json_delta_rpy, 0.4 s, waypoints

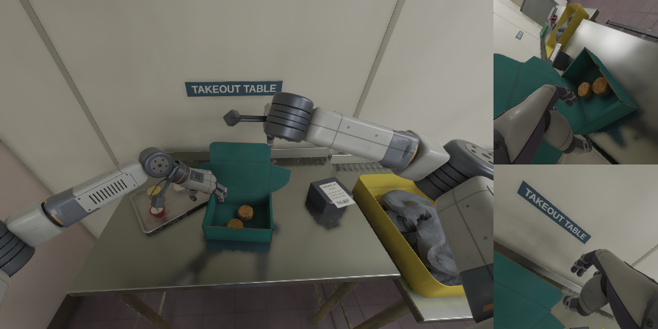R 609 -90 338, 42 -5 -91, 90 -9 42, 46, tips 15 16 124, 24 77 126, 7 77 125, -10 40 66, -22 39 60. L 564 111 118, 26 0 -96, 0 100 0, 78, tips 14 0 124, 24 -93 125, 7 -93 126, -10 -40 66, -22 -39 59. Camera 135 -3 615, 77 -3 -64, -4 -100 0

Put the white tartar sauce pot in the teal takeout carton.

{"right": {"position": {"x": 0.1, "y": -0.5, "z": 0.0}, "thumb": {"thumb_x": 0.1, "thumb_y": 0.8, "thumb_z": 0.1}, "index": {"index_x": -0.1, "index_y": -0.3, "index_z": -0.3}, "middle": {"middle_x": 0.0, "middle_y": -0.2, "middle_z": -0.1}, "ring": {"ring_x": 0.0, "ring_y": 0.0, "ring_z": -0.7}, "little": {"little_x": 0.5, "little_y": 0.0, "little_z": -0.5}}, "left": {"position": {"x": 32.8, "y": 118.9, "z": -12.0}, "rotation": {"roll": -1.0, "pitch": -1.3, "yaw": 4.7}, "thumb": {"thumb_x": 0.1, "thumb_y": -0.1, "thumb_z": 0.0}, "index": {"index_x": 0.0, "index_y": -0.6, "index_z": -0.1}, "middle": {"middle_x": -0.1, "middle_y": -0.9, "middle_z": -0.1}, "little": {"little_x": 0.3, "little_y": 0.0, "little_z": -0.7}}}
